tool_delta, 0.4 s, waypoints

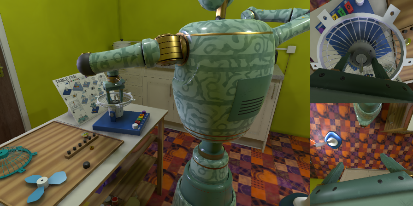R 529 172 1195, -1 100 0, -99 -1 13, 110. L -229 425 1054, 0 100 0, -86 1 -52, 64. Base. Camera 573, 0 38 92, 100 0 0

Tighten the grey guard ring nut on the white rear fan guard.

L500500500499501402500 B500500500
